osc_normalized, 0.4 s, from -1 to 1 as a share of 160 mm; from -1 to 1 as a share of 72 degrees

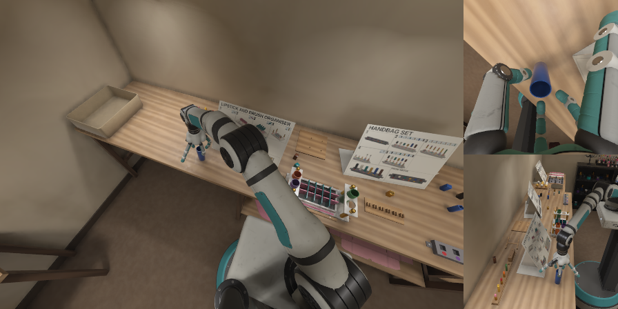R 456 583 911, 0 0 -100, -1 -100 0, 59, tips 0 -38 147, 113 -37 129, 22 30 147, -22 31 147, -113 -36 129. Base. Camera 8 217 1676, 52 20 -83, 36 -93 0

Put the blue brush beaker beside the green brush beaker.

[-0.002, -0.003, -0.073, 0.000, 0.000, 0.000, 0.25, 0.000, 0.000, 0.000, 0.000, 0.000, 0.000, 0.000, 0.000, 0.000, 0.000, 0.000, 0.000, 0.000, 0.000, 0.000, 0.000, 0.000, 0.000]
